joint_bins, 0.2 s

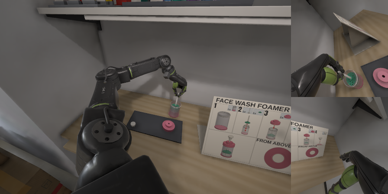R joints 99 37 -66 94 -112 98 -129, 545 -162 358, 0 0 -100, 100 0 0, 96, tips 15 -12 123, 21 106 124, 4 106 125, -13 107 122, -28 104 102. L joints 69 78 -63 81 107 -64 -38, 495 467 175, 2 -2 -100, -82 57 -3, 0, tips 15 -39 125, 24 -51 125, 7 -54 125, -10 -41 61, -21 -40 55. Torso joints 453. Base. Head 62 38. Camera 64 78 585, 37 69 -62, 88 -47 0

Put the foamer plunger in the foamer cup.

128 128 128 128 128 128 128 255 128 128 128 128 128 128 128 128 128 128 128 128 128 128 128 119 128 124 127 131 140 122 0 128 128 128 128 128 128 128 128 128 128 128 128 128 128 128 128 128 128 128 128 128
